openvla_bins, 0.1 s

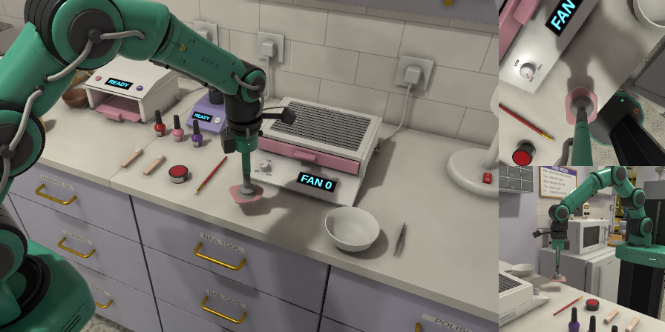R -5 59 930, 2 77 63, 28 60 -75, 0. Camera 672, 0 -78 -62

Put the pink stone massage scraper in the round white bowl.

136 124 121 132 140 132 0
